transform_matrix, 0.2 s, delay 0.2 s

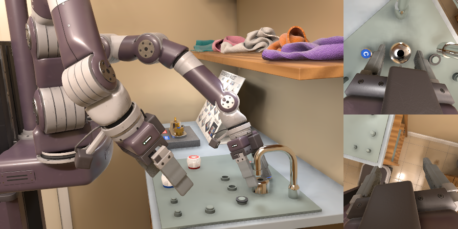R 276 -394 186, 50 23 -83, 43 -90 1, 94. L 549 -124 45, 29 -32 -90, -74 -67 0, 66. Base. Camera 230 -970 423, 10 97 -21, 99 -12 -6
right matrix: 0.751 0.427 0.503 0.276 0.359 -0.904 0.231 -0.394 0.554 0.007 -0.833 0.186; gripper: 0.094
left matrix: 0.607 -0.742 0.285 0.549 -0.669 -0.671 -0.321 -0.124 0.429 0.004 -0.903 0.045; gripper: 0.066
base: 0.000 0.000 0.000

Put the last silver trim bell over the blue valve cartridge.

right matrix: 0.751 0.427 0.504 0.276 0.360 -0.904 0.230 -0.394 0.554 0.009 -0.833 0.186
left matrix: 0.612 -0.737 0.288 0.549 -0.664 -0.676 -0.319 -0.124 0.430 0.004 -0.903 0.033
